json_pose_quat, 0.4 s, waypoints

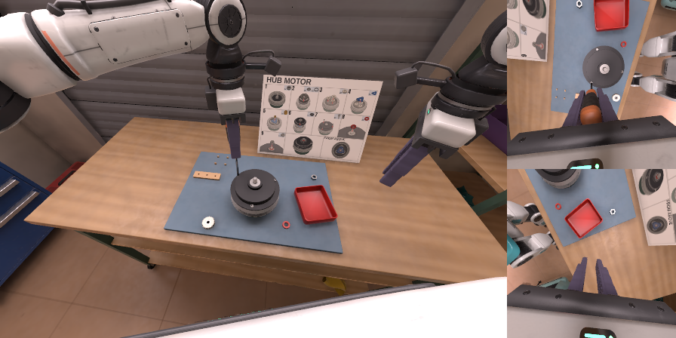R 342 -353 209, 0 0 -100, 69 -72 -1, 22. L 483 -10 210, 0 0 -100, -100 -4 0, 29. Base. Head -8 49. Camera 147 -11 510, 65 -9 -75, -14 -99 0
{"right": {"position": [0.342, -0.353, 0.209], "rotation": [0.002, -0.928, -0.374, 0.001], "gripper": 0.022}, "left": {"position": [0.483, -0.010, 0.210], "rotation": [0.001, -0.722, 0.691, 0.000], "gripper": 0.029}, "base": [0.000, 0.000, 0.000], "head": [-0.143, 0.855]}

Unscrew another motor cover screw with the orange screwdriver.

{"left": {"position": [0.484, -0.010, 0.210], "rotation": [0.002, -0.329, 0.944, 0.000], "gripper": 0.000}}
